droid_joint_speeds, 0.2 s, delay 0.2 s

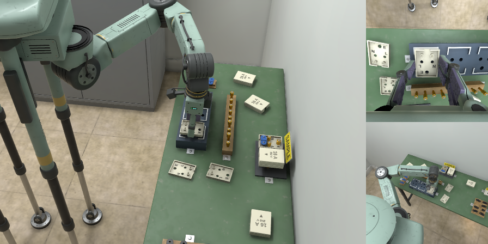R joints -46 99 80 126 -105 -98 -72, 575 -98 71, -5 9 -99, 17 98 8, 53. Torso joints 611. Base. Camera 502 -1036 993, 3 72 -70, 100 -4 1

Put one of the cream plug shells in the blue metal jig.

[0.03, 0.00, 0.02, -0.01, 0.05, 0.00, 0.02, 0.59, 0.000, 0.000, 0.000, 0.00]
